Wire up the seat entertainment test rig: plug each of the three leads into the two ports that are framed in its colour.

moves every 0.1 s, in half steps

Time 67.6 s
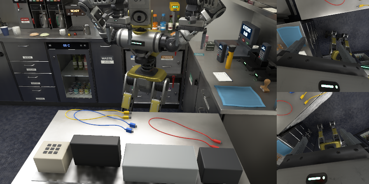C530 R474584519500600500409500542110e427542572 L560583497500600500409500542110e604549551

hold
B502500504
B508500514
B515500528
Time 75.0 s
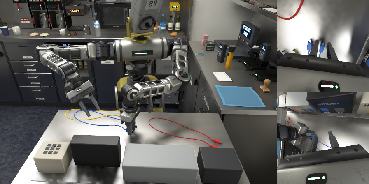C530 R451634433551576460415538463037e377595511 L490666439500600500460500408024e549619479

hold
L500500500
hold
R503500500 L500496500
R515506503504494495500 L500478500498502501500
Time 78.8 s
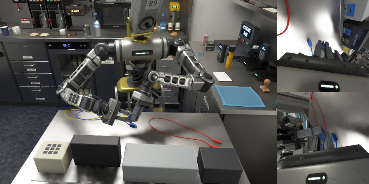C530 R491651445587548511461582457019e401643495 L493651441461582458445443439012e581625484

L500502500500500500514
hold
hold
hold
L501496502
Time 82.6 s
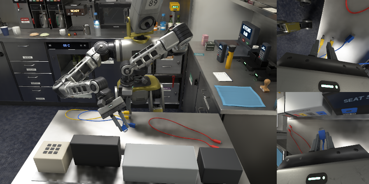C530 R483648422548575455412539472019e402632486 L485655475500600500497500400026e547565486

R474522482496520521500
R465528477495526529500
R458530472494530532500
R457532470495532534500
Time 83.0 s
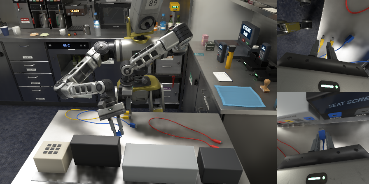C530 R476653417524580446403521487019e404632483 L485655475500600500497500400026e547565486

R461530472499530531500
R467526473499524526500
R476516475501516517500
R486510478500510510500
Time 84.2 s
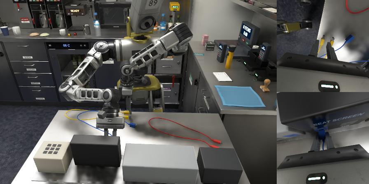C530 R468659406496583444400500507019e413630477 L485655476500600500497500400026e547565486

hold
hold
hold
R499500483
R500500480
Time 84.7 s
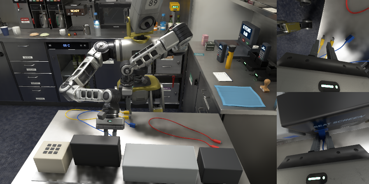C530 R468659405496583444400500507019e414630476 L485655476500600500497500400026e547565486

hold
hold
hold
R500502490
R500502500
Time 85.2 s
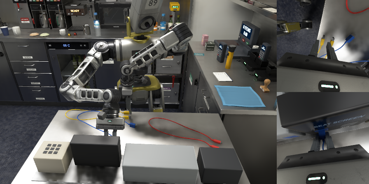C530 R468659405496583444400500507019e414630476 L485655476500600500497500400026e547565486

R501502502e496508505
Re502510503
hold
hold
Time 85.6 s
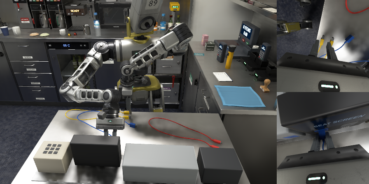C530 R468659405496582443400500507019e413631477 L485655475500600500497500400026e547565486

L500512500
R501500502 L501524502500502500500
L503536500e489512496
L503544500500502500500e485514497
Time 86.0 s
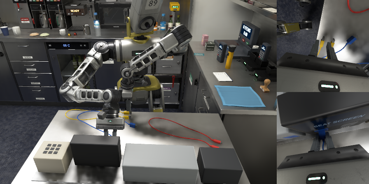C530 R468659405496582443400500507019e413631477 L486660475500600500496500400026e546567486

L501538502e485512497
L500526500e489508498
Le494502499
R501500502500500500514 L500504500500500500474
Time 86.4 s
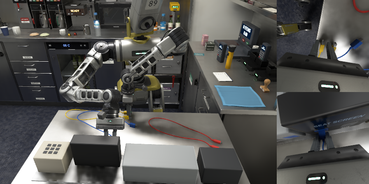C530 R468659405496582443400500507019e413631477 L486666475500600500496500400026e543569485

hold
hold
hold
R498498501 L500496500
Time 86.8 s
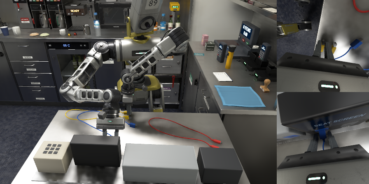C530 R469659405496582443400500507033e413631477 L486666475500600500496500400012e543569485

R501482512 L500480497498502501500
R504466525501496494500 L502460489494508502500
R510456543499484483500 L507450467484520502500
R514458557500472470500 L512452443472532503500
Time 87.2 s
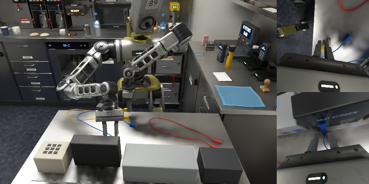C530 R470652412508582443400509499033e409630479 L487657470498600491485491401012e547565487

R518466559502464463500 L514462429465540507500e529466518
R521476557506460458500 L515472423463544511500e534472515
R522484556508460458500 L516480422463544513500
R520488553511460459500 L516484422465542517500
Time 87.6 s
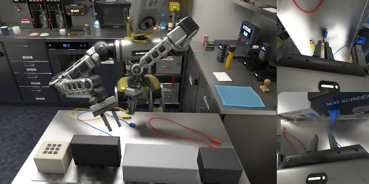C530 R474647425546576455411538473033e396630490 L490652454483593467458463417012e554559489

R519492551514460459500 L515488428469540519500
R519492548517462459500 L512490436473538518500e563520490
R521494547519462463500 L509494453481528515500e562532486
R521494547523460465500 L509496468487518510500e552536486
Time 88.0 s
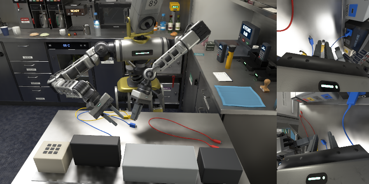C530 R478646435576563482436565458033e391631497 L493650442464583458445445437012e567563487

R520496545523462467500 L503498485494508505500e530522493
R516496541521466471500 L501498494497502502500
R511498532517474479500e522528493
R507498520513484488500e521524494
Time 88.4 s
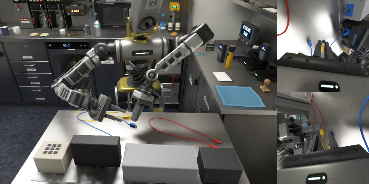C530 R481645443587548508460581457033e395637497 L493650441461582457445442440012e571566487

R504500509
R502500503502498499500
hold
R500500500
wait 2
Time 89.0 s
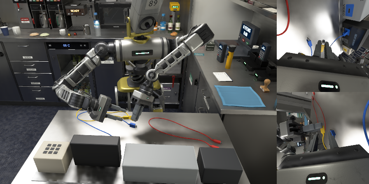C530 R481645443588547511462582457033e396638496 L493650441461582457445442440012e571566486

R511506502
R522512503
R535518506
R540522507
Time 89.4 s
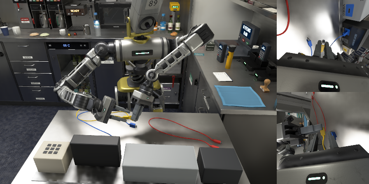C530 R487648444588547511462582457033e398640496 L493650441461582457445442440012e571566486

R535520506
R525512503
R511506502
R503502500500500500467
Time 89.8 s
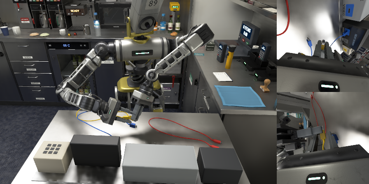C530 R491650445588547511462582457033e400642495 L493650441461582457445442440012e571566486

R500500500
hold
hold
L500502500500500500514
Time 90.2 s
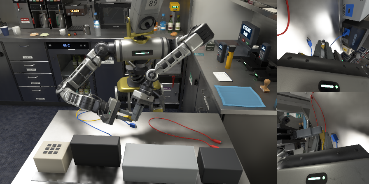C530 R491650445588547511461582457015e400642495 L493649441461582457445442440012e571566487

hold
hold
hold
L501496502
L507482510502500499500
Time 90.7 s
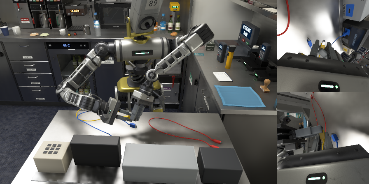C530 R491650445588547511462582457015e400642495 L493650441461582457445443440026e571566487

L519470518506496495500
L528474524516488485500
R496500498 L532488526529480475500
R481502492496506505500 L530506523538474471500
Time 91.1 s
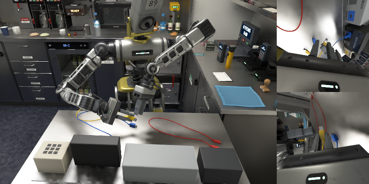C530 R491650445588547511462582457015e400642495 L498645446473590465445456429026e572562489

R461502482490514510500 L526520518541472471500
R435504471483522518500 L521526514542474476500
R414506463479530526500 L517526512539478478500
R402506457477536530500 L512520509529484485500
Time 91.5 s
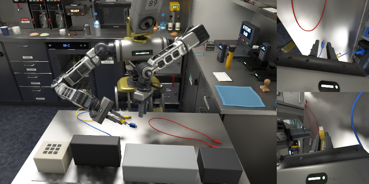C530 R478651439581558492445571456015e392636500 L503649449496600491455490411026e565567485

R395506454477536533500 L506514505518490491500
R394506453479536536500 L504506502509494496500
R394506453482538536500
R399506454487536535500
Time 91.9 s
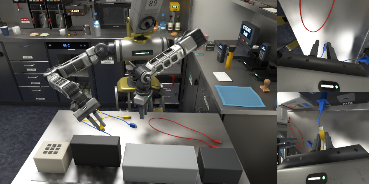C530 R455652429558572462419547466015e382625508 L504651450500600500460500408026e563570483

R408506459490532533500
R421504465492528529500
R437504473495524524500
R457502480498516517500
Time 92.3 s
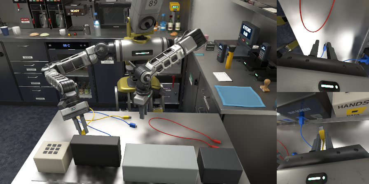C530 R438653421532579447405527483015e381621509 L504651450500600500460500408026e563570483

R473502488498510511500
R486502495
hold
hold
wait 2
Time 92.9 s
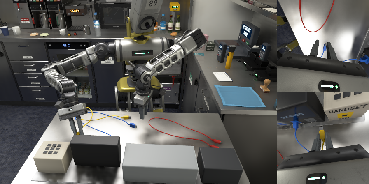C530 R434654419525580446403522487015e381620509 L504651449500600500460500408026e563570483

R488504497499504506500
R472510496498510511500
R455516494499516516500
R444520492500518520500
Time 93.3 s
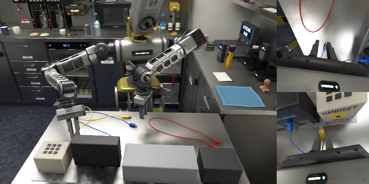C530 R429655419516581444401515493015e380620509 L504651450500600500460500408026e563570483

R443520488501520522500
R449516486502518519500
R467510483500512513500
R479506483500506507500
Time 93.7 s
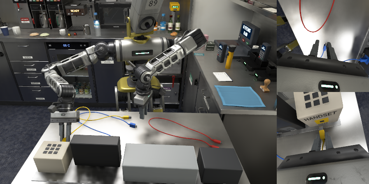C530 R419659415498582443400502505015e381621507 L504651449500600500460500408026e563570483

R491504484
R496502485
R499498486
R500498487
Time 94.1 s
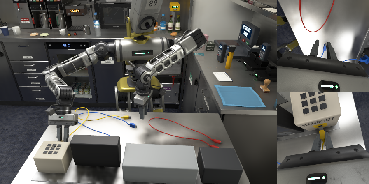C530 R417659412497583444400500506015e383623505 L504651449500600500460500408026e563570483

R500500487
R499500486
R498500481
R498500481
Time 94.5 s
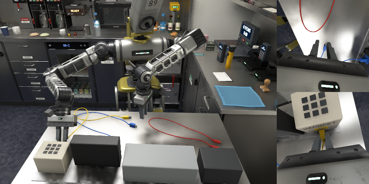C530 R417659410497583444400500506015e385624503 L504651450500600500460500408026e563570483

R498500484
hold
hold
hold
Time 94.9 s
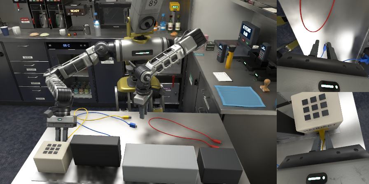C530 R417659409497583444400500506015e385625502 L504651450500600500460500408026e563570483

R499502486
R500502480
hold
hold
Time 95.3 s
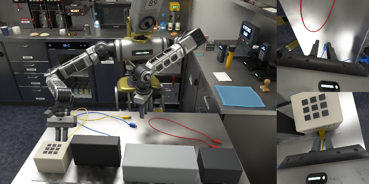C530 R417659409496583445400500507015e386625502 L504651450500600500460500408026e563570483

R498502481496500501500
hold
hold
hold
R500502490
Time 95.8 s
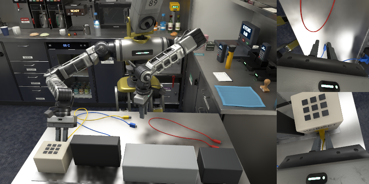C530 R417659409496583445400500507015e386625501 L504651450500600500460500408026e563570483

R502502499
R501502502
hold
hold
R503500500502498499514
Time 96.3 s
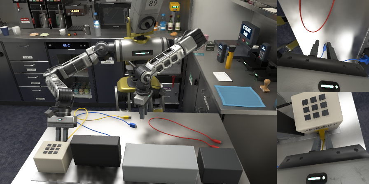C530 R417659409496582443400500507015e385624502 L504651449500600500460500408026e563570483

hold
R500500500500500500500
hold
R500496503 L497502500
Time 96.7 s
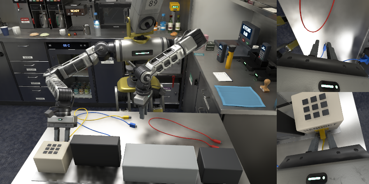C530 R417659409496582444400500507029e385625502 L504651449500600500460500408026e563570483

R501480512 L478510497
R501460522 L458518494e457514493
R499434528 L451518492
R500420530500500500508 L458516494
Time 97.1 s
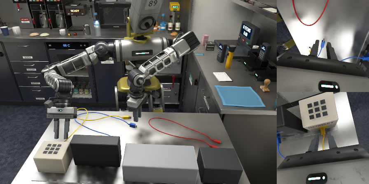C530 R417649414496582443400500507031e383621504 L496654448500600500460500408026e555573482

R501430522 L475510497
R502452509
R501474502
hold
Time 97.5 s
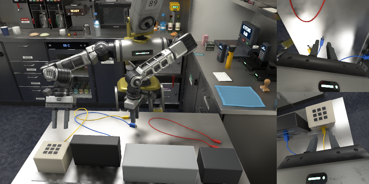C530 R418640416496582443400500507037e382617504 L494655448500600500460500408026e552575481

hold
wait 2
L500510500
R503502500 L501524502
R515502506500494493500 L500538503
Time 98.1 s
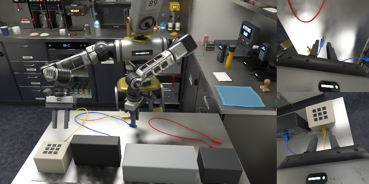C530 R418640416497582443400501506037e382617504 L494659448500600500460500408026e552576481

R532502513499486486500 L498542501
R553502523500478477500 L498536501
R573506530501470469500 L500526500
R585508536504466462500
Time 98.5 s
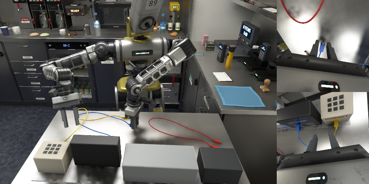C530 R431641422523581446403520488037e380616508 L494666448500600500460500408026e551580479

R590506539505464461500 L500504500500500500474
R593506540508462461500
R593508540511462462500
R592508538515462461500
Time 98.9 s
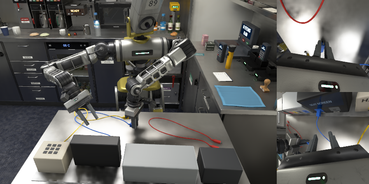C530 R451643430558572463419548466037e380618510 L494666448500600500460500408012e551580479

R592506538517462462500
R593508540519462465500
R592508538523464467500 L500496500
R585506536523466470500 L500478500498500501500e499480506
